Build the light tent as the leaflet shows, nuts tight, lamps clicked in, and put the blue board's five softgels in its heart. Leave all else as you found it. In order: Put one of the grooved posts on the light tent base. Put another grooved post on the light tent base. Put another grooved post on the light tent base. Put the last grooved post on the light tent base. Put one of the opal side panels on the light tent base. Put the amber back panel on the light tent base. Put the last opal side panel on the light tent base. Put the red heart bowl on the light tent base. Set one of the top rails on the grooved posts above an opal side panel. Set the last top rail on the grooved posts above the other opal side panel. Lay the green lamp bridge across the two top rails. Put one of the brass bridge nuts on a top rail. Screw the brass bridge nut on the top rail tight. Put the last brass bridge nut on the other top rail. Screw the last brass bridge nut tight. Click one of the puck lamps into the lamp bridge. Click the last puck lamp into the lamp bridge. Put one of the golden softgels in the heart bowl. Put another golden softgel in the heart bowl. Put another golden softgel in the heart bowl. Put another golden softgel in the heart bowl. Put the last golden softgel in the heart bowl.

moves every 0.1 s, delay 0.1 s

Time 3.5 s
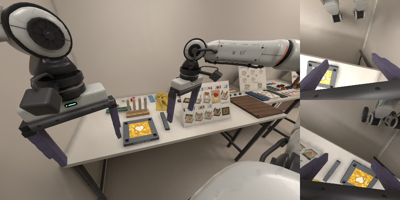C532 R532578335500600500418500443128e601514305 L458569290500600500418500443128e422483226 E465532

hold
L500490500e496501499
L500475500e491504499
L500462500e490505499
L500452500
L500447500
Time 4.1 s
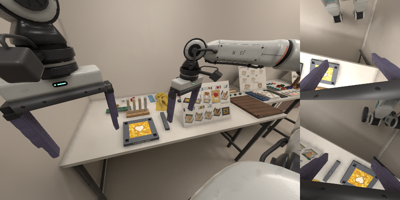C532 R532578335500600500418500443128e601514305 L458553290500600500418500443128e419484225 E465532

L501446500
L501447500e517491498
L500448500e521491500
L500457500e518494502
L500472500
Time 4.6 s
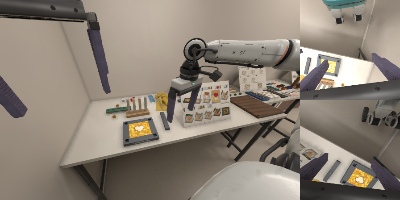C532 R532578335500600500418500443128e601514305 L458525290500600500418501443128e427480224 E465532

L500487500
L500496500
hold
hold
B499500499
B492500490
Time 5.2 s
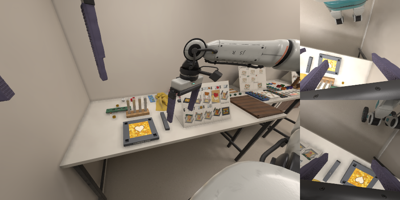C532 R532578335500600500418500443128e601514305 L458521290500600500418500443128e429479225 E465532

B481500476
L503499498 B468501461
R503499498 L504498498 B457502448
B449503438
R502499499 B446503433
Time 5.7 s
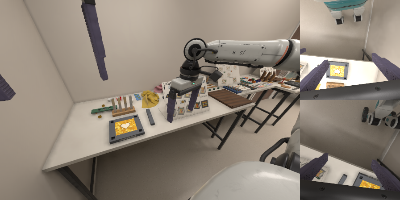C532 R532578335500600500418500443128e601514305 L458521290500600500418500443128e429480225 E465532

B445504431
L500500500 B447504434
R499500499 B452503441
B461502451
L498501501 B471501464
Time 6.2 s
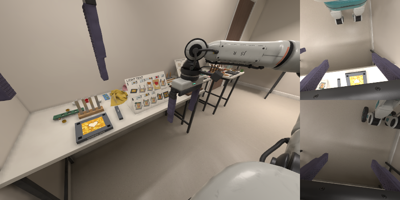C532 R532578335499600500418499443128e601515305 L458521290500600500418500443128e429480226 E465532

R498501502 B484500479
L497501501 B496500492
R497500502 B507500495
B516500491
B524500484
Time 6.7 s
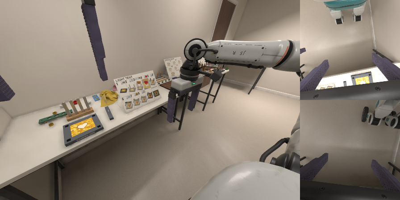C532 R532578335500600500418500443128e601514305 L458521290500600500418500443128e429480225 E465532

L500500501 B532499477
L500500501 B539499471
R500501501 B545498466
B551498462
R501501500 B557498458
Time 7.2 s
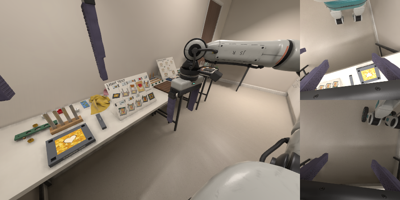C532 R532578335500600500418500443128e601514305 L458521290500600500418500443128e429480225 E465532

B562498455
B565497453
B567497451
L501500501 B568497450
B568497450
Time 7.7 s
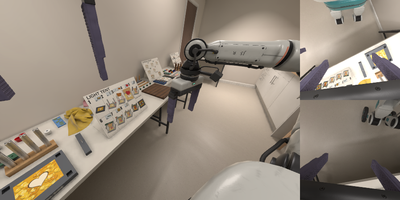C532 R532578335500600500418500443128e601514305 L458521290500600500418500443128e429480225 E465532

B568496451
B566497453
B562497455
B557498458
B552498461
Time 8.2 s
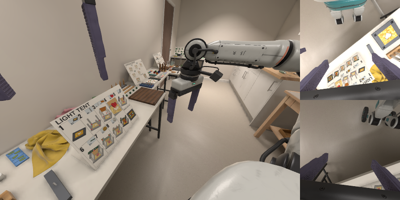C532 R532578335500600500418500443128e601514305 L458521290500600500418500443128e430480225 E465532

B547499466
B540499471
L500500499 B532499476
B524499482
R500499499 B516500488
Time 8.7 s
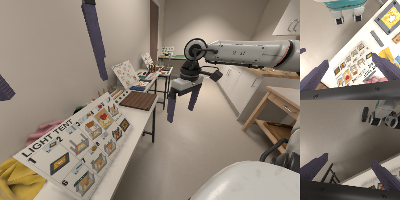C532 R532578335500600500418500443128e601514305 L458521290500600500418500443128e429480225 E465532

B508500495
B502500503
B501500514
B503500526
R498500501 L498500500 B506500538
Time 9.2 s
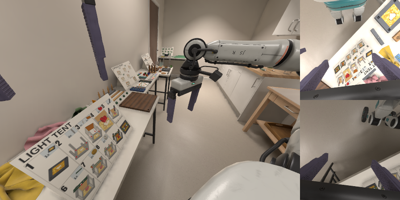C532 R532578335500600500418500443128e601514305 L458521290500600500418500443128e429480225 E465532

B508501549
B509501558
R499500500 L499500499 B510501565
B510500570
B510500574
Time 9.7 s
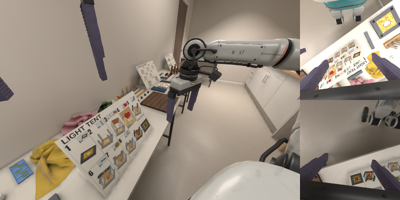C532 R532578335500600500418500443128e600513305 L457521289500600500418500443128e429479225 E465532

B510501575
B510501574
L499500500 B510501570
B509500565
B508500558
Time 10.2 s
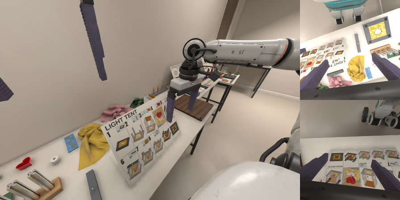C532 R532578335500600500418500443128e600513305 L457521290500600500418500443128e429480225 E465532

B507500549
B506501539
L501500500 B504500527
R501500499 B502500515
R503500499
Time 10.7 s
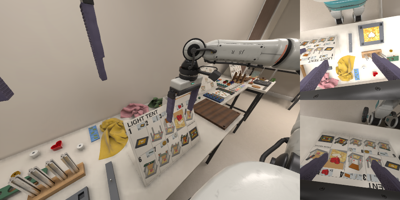C532 R532578335500600500418500443128e601513305 L457521290500600500418500443128e429480225 E465532

R502500500 L502500500
hold
hold
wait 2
R500502500 L500502500
R500508500e500508500 L500508500e500508500
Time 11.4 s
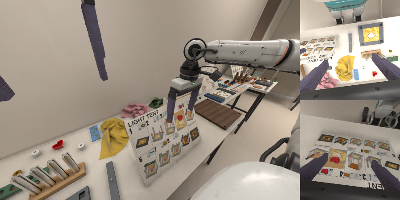C532 R532578335500600500418500443128e601514305 L458521290500600500418500443128e429480225 E465532

R500517500e500517500 L500516500e500517500
R500522500e500522500 L500522500e500521500
R500521500e500521500 L500522500e499521500
R500517500e500519500 L500517500e501520500
R500510500e500512500 L500510500e502513500
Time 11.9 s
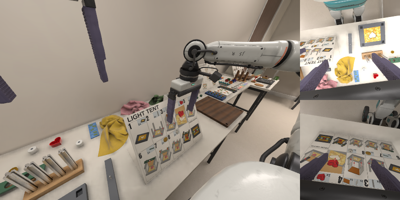C532 R532579335500600500418500443128e601515305 L458522290500600500418500443128e429481225 E465532

L500503500
hold
hold
hold
E502500
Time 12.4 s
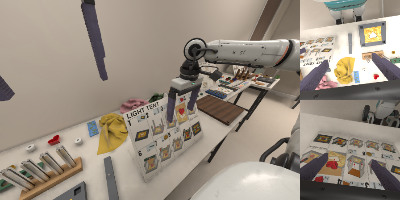C532 R532578335500600500418500443128e601514305 L458521290500600500418500443128e429479225 E465532

E518503
E545508
E577514
E608520
E631524
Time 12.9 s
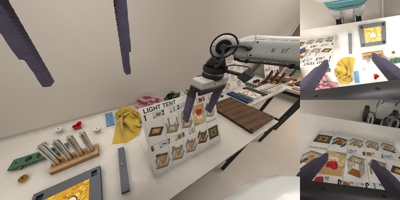C535 R561577321500600500405500468128e619513273 L477520298500600500405500468128e432478244 E481535

E645526
E647526
E638525
E618521
E589516
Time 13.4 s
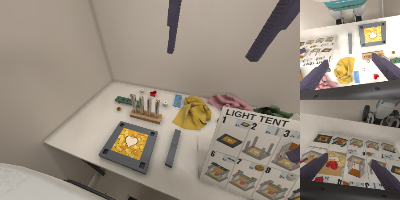C543 R610573251500600500410500543128e619509177 L533517293500600500409500543128e463475285 E525543

E554510
hold
hold
hold
hold
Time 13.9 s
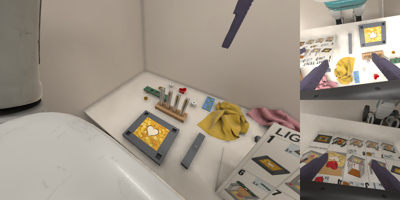C545 R613572230500600500419500559128e607509155 L545516285500600500419500559128e474474291 E536545

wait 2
L495510511500493500460
L490521522500485500460
L486529531500480500460
L485533535500477500460e477503519
L484534537500476500460e478505519
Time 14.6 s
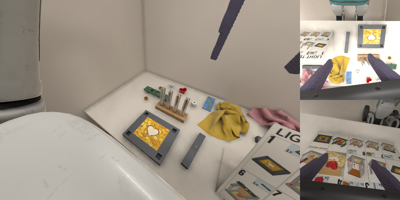C545 R613572230500600500419500559128e607509155 L540526295500600500407500538083e466475299 E536545

L484534537500476500463e480512525
L484535537500475500500
L484535537500475500500
L483534536500476500500e483516522
L483534536500476500500e484518522
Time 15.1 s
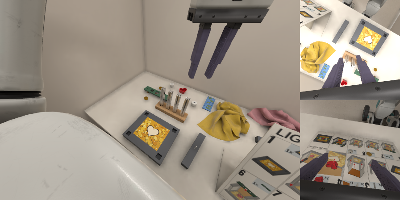C545 R613572230500600500419500559128e607509155 L531545316500600500400500491038e456483311 E536545

L484535537500476500500e486516517
L485534536501476500500e487520519
L484534536501476500500e488522519
L483535537500476500500e488524519
L484534537500476500500e489524517
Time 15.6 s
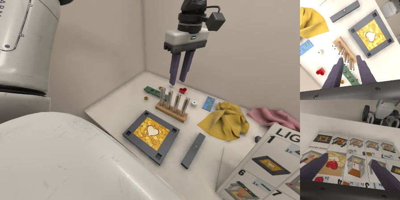C545 R613572230500600500419500559128e607509155 L522565336500600500415500447038e448494322 E536545

L485533535501476500500e490525516
L487529530501480500500e493521512
L490522524501485500500
L494512513501491500500
hold
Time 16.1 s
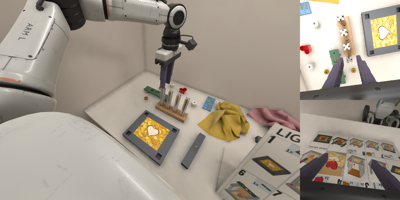C545 R613572230500600500419500559128e607509155 L515580352500600500441500420038e445503327 E536545

L500500500500500500500
hold
hold
hold
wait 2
L501499499
